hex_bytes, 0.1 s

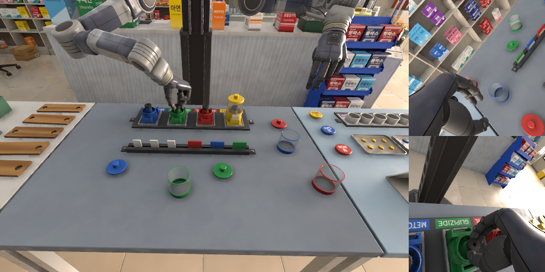R -97 371 626, -1 100 0, 64 1 76, 17, tips 14 31 124, 24 64 125, 6 62 125, -10 40 62, -21 40 56. L 336 242 558, 0 100 0, 36 0 93, 29, tips 15 -25 125, 23 -69 126, 6 -69 125, -10 -40 66, -21 -39 60. Base. Camera 445, 1 64 77, 100 -2 0

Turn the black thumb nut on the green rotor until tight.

8017FC8107F47ECA7FFCA7FE8297F28017F28017FD7F28008008007F38018077F0800800800800800800B1F800800800800800800800800800800800800800800800800800800
